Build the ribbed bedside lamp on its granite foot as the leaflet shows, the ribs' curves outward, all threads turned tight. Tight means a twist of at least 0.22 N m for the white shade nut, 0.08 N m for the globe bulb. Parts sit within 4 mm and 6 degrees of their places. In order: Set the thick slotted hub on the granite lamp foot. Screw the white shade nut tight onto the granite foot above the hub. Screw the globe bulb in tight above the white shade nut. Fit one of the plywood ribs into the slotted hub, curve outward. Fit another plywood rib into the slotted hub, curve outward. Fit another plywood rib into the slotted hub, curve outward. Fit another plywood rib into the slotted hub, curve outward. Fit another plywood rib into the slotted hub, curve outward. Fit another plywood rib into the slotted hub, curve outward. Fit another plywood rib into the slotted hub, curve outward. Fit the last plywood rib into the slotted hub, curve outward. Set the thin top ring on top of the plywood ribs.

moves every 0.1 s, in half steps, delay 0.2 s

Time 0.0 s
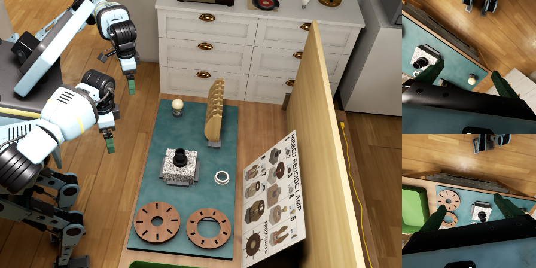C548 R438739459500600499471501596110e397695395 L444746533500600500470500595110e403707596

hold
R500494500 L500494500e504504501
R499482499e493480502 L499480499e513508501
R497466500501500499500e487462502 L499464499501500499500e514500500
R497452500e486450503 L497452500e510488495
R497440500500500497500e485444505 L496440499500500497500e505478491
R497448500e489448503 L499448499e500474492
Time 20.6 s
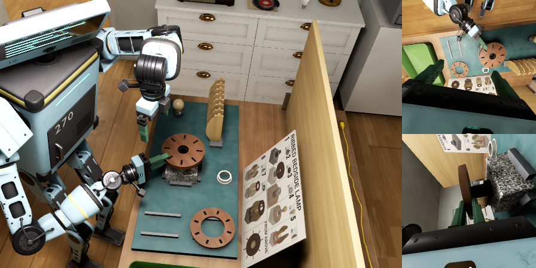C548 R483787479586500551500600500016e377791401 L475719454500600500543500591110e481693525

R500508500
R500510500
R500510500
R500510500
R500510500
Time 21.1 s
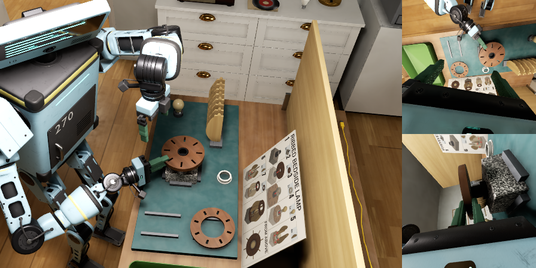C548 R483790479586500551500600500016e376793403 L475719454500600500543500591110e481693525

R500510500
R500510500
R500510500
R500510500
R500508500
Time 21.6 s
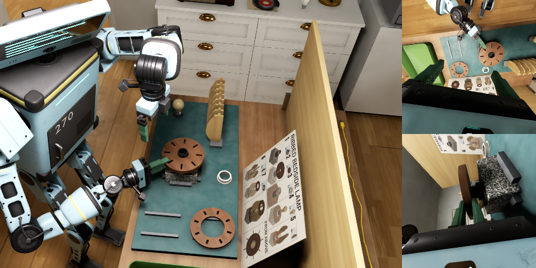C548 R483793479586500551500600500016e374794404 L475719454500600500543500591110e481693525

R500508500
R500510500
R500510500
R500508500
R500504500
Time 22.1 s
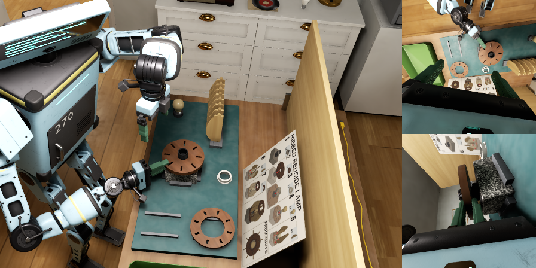C548 R483796479586500551500600500016e373795406 L475719454500600500543500591110e481693525

hold
hold
R500500500500500500510
R500500500500500500505
hold
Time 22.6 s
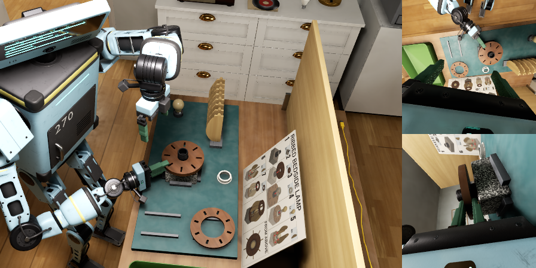C548 R483797479586500551500600500016e372796407 L475719454500600500543500591110e481693525

R500502500
R494502495
R483500489
R467500480 L504506501500494500468
R452498472499500501500 L511514505500484500500e503492514
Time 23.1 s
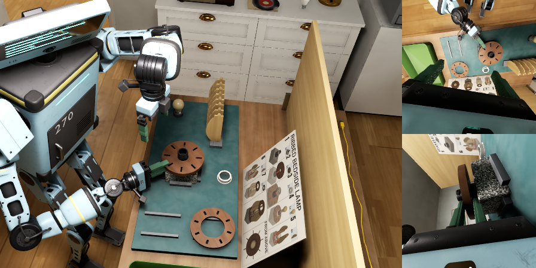C548 R482797479586500551500600500021e371796407 L475719454500600500543500591110e481693525

R449498463497502506535 L526532511500466500500e505482530
R459494456493506510500 L543552518500446500500e513490539
R477490451489510520500 L557572524500428500500e522514540
R498486441484514534500 L565582528500418500500e527530539
R508482430479518543500e564398406 L569584529500412500500
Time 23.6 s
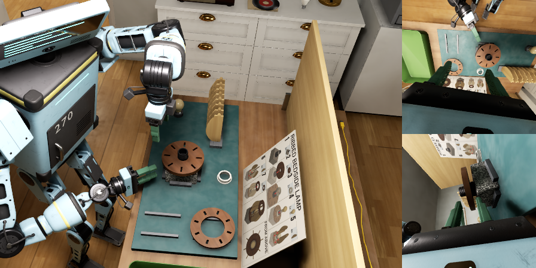C548 R472796471586503550497600499033e361791398 L479724456500600500525500597078e483691531

R508482425479520549500 L569586529500410500500
R503486426479520552500 L566588529500410500500
R503482423482520552500 L566584529499412499500
R502484425483520553500 L569586529499412499500
R501488429486520553500 L567584528500412500500
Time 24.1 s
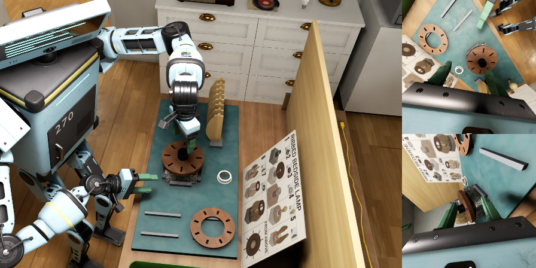C548 R472792453585541532462591486056e375767376 L496746463500600501449499586078e489701540

R502490431489520553500 L567584528501412499500
R501490432490520554500 L567586528501412499500
R498490432493518554500 L569586529500412497500
R498488432495518555500 L567586530499410499500
R498488435496520554500 L565582528499412499500
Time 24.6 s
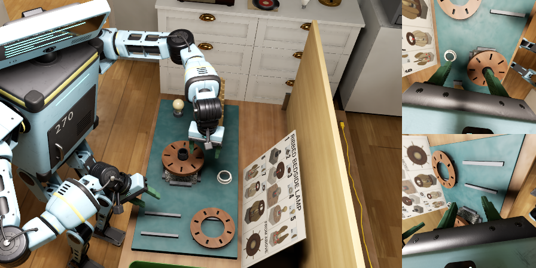C548 R471789431555583508418556488056e387748371 L516772471499600500401499512078e493712544

R498486435497520555500 L565580528501414499500
R497488445502518548500 L556574522501428499500
R496490458501514537500 L543564516500446497500
R496494475501508523500 L526558511500466497500
R498496490 L513560507499482499500
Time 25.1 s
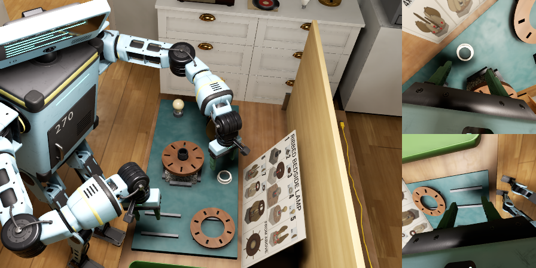C548 R470785414510600500401510504056e399739374 L534794479499600500422500437078e493725542

L506556503500492500500
L501542499
R501500499 L500524500
L500510500
hold
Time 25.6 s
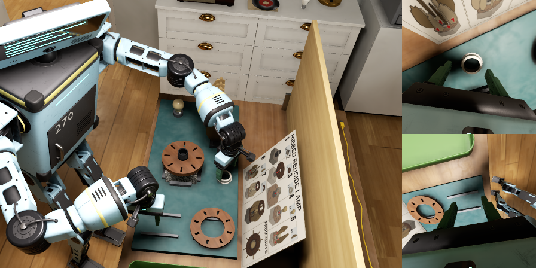C548 R470784410500600500400500507056e401737376 L538809480500600500434500425078e491734538

hold
hold
L499510499
L497518494
L496524493
L497520492
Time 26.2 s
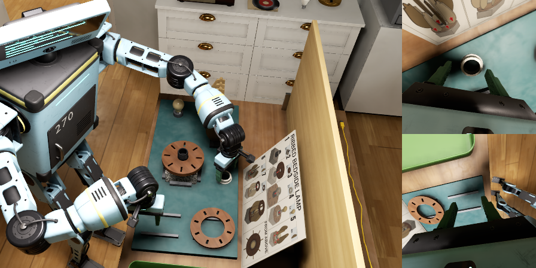C548 R470784410500600500400500507056e401737376 L538811480500600500434500425078e491735538

L498512496
hold
hold
L500500500500500500466
hold
hold
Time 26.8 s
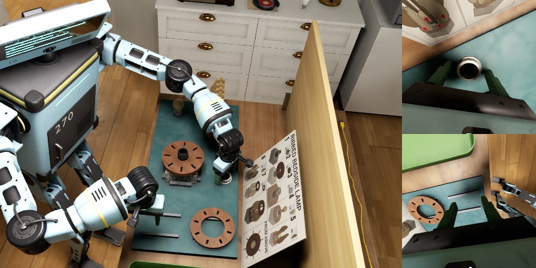C548 R470784410500600500400500507056e401737376 L537815478500600500434500425078e490737536

hold
hold
hold
hold
hold
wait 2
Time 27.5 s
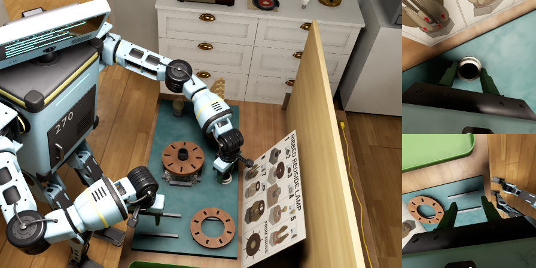C548 R470784410500600500400500507056e401737376 L537815478500600500434500425051e490738536

L500482500500498500500
L500460500500496500500
L501430501499494499500
L499410501500492500500
L497400500499488501500
L492406500500482503500
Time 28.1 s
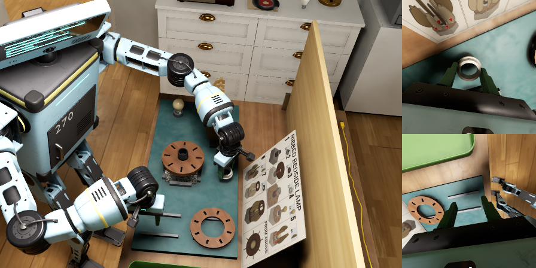C548 R470784410500600500400500507056e401737376 L537807478500600500436500423051e492733539

L482426502501470501500
L469450507500458500500
L452476510500440500500
L440490512500424500500e503474541
L431496512501416501500e503476538
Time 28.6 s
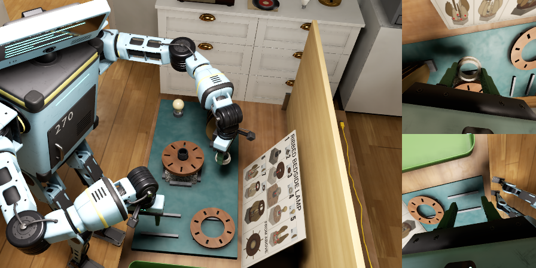C548 R470784410500600500400500507056e401737376 L532784479501600499461500408051e494720546

L431494512499414501500e503478535
L428500512500412503500
L431494512500412500500
L430498511501412501500
L430496511500410503500
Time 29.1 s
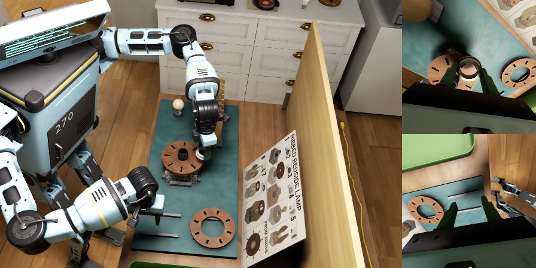C548 R470784410500600500400500507056e401737376 L513783483501600500538499407051e494714556

L432496511500414500500
L449498510500436500500
L468498505501458501500
L484500502500480503500
L494500500500494500500
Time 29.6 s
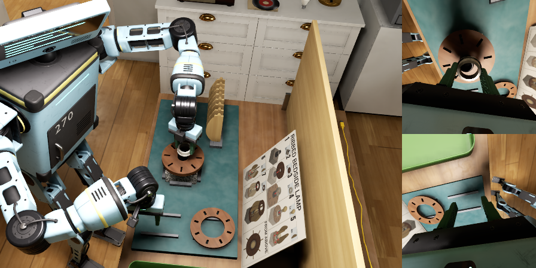C548 R470784410500600500400500507056e401737376 L497782486501600500589499454051e494710561

hold
L501500501500500500500
hold
L503504500
L503508500
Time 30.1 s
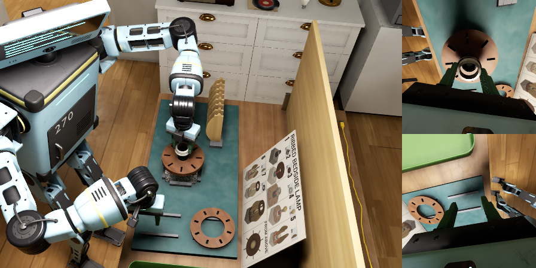C548 R470784410500600500400500507056e401737376 L496782486500600500591500459051e494710562

L501510501
L501510501
L500510500
L500510500e500498497
L500510500
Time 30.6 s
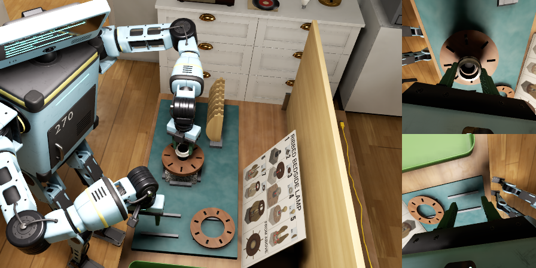C548 R470784410500600500400500507056e401737376 L496784486500600500591500459051e494711562

L500510500
L500512500
L500510500
L500510500
L500510500
